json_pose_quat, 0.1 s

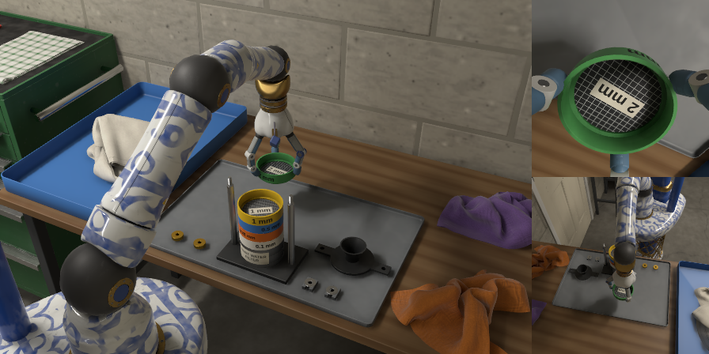R 582 229 121, 1 0 -100, -39 92 0, 87, tips 0 -55 147, 44 25 146, -43 24 146. Base. Camera -129 -690 912, 49 65 -58, 79 -61 -3
{"arm": {"position": [0.582, 0.229, 0.121], "rotation": [0.003, -0.200, 0.980, -0.002], "gripper": 0.087, "thumb": [0.000, -0.055, 0.147], "index": [0.044, 0.025, 0.146], "middle": [-0.043, 0.024, 0.146]}, "base": [0.000, 0.000, 0.000]}

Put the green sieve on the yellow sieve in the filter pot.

{"arm": {"position": [0.559, 0.208, 0.169], "rotation": [-0.001, -0.147, 0.989, 0.000], "gripper": 0.072, "thumb": [0.000, -0.044, 0.146], "index": [0.027, 0.016, 0.144], "middle": [-0.027, 0.016, 0.144]}}
